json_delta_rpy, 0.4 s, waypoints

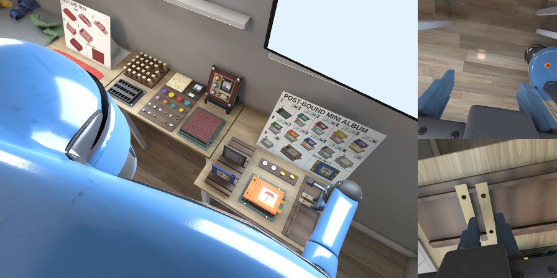R 461 -257 56, 0 0 -100, -100 -1 0, 26. L 258 698 200, 0 0 -100, 0 -100 0, 94. Base. Camera 86 35 938, 40 25 -88, 54 -84 0

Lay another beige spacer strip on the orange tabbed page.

{"right": {"position": {"x": -23.5, "y": -0.4, "z": -24.5}, "rotation": {"roll": 0.1, "pitch": 0.5, "yaw": 0.4}}, "left": {"position": {"x": -0.5, "y": 0.0, "z": 0.1}}, "base": {"forward": 0.1, "left": 0.0, "turn_left": 0.0}}
